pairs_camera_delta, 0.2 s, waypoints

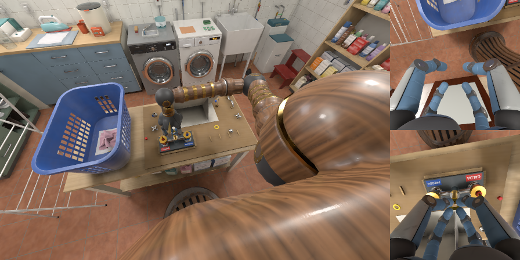R -131 9 802, 0 53 85, -77 -54 34, 16, tips 0 -19 178, 18 0 179, 0 17 178, -20 0 179. L -587 169 306, 0 52 85, 67 -63 39, 60, tips 0 40 178, 40 0 178, 0 -40 179, -40 0 178. Base. Head -28 58. Camera 1657, 0 -52 -85

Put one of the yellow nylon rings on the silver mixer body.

R: position x=-1 y=+4 z=+7 grip=-15 thumb thumb_x=+0 thumb_y=+4 thumb_z=-2 index index_x=-7 index_y=+0 index_z=-4 middle middle_x=+0 middle_y=-6 middle_z=-3 ring ring_x=+7 ring_y=+0 ring_z=-3 | L: position x=+0 y=+0 z=+0 grip=+1 thumb thumb_x=+0 thumb_y=+0 thumb_z=+0 index index_x=+0 index_y=+0 index_z=+0 middle middle_x=+0 middle_y=-1 middle_z=+0 ring ring_x=+0 ring_y=+0 ring_z=+0 | base forward=+0 left=+0 turn_left=+0.0
